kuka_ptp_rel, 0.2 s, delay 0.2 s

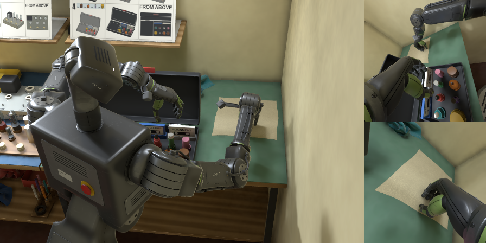R joints 50 10 -27 63 32 -72 -8, 647 -127 835, -4 -2 -100, 89 45 -4, 20, tips 15 29 124, 21 64 125, 4 64 125, -12 65 122, -28 67 110. L joints 79 39 -73 129 61 -80 52, 402 48 986, -1 0 -100, -81 58 1, 54, tips 14 -13 124, 21 -81 125, 4 -81 126, -13 -82 122, -28 -84 109. Torso joints 403. Base. Camera -544 -718 1953, 62 46 -63, 57 -82 -4

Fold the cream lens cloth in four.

R: PTP_REL {A1 -1.17, A2 0.80, A3 0.16, A4 2.51, A5 0.03, A6 -0.96, A7 0.61}
R: GRIP(20.1)
L: GRIP(54.2)
